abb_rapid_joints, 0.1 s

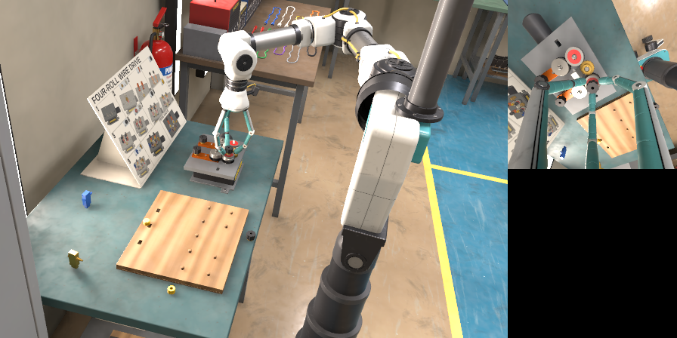R joints 93 72 -101 112 -94 81 98, 418 -314 121, 0 -1 -100, -54 84 -1, 29, tips 0 -21 199, 19 10 199, -18 10 200. Torso joints 432. Camera 86 879 918, 17 -80 -57, -95 -29 12
MoveAbsJ [92.6,72.3,-101.4,112.4,-93.6,81.4,97.7], vmax, fine, tool0;
g_MoveTo 29.4;
Set_thumb [0.0,-20.8,199.0];
Set_index [18.8,10.3,199.3];
Set_middle [-18.4,10.4,199.7];
Set_torso [432.5];

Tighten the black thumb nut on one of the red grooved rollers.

MoveAbsJ [92.2,72.5,-101.0,112.4,-93.7,81.2,63.0], vmax, fine, tool0;
g_MoveTo 31.0;
Set_thumb [0.0,-21.1,198.9];
Set_index [19.1,10.7,199.2];
Set_torso [433.5];
